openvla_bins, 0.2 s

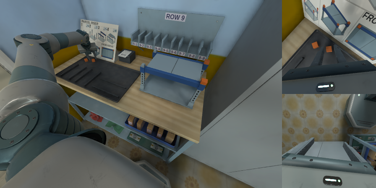R 582 430 332, 0 66 75, -82 -43 37, 128. L -440 -328 951, -17 22 96, 94 -26 23, 42. Base. Head 34 49. Camera 1319, 0 -66 -75

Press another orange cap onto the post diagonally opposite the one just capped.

128 128 128 128 128 128 255 128 132 133 128 128 128 84 128 128 128 128 128
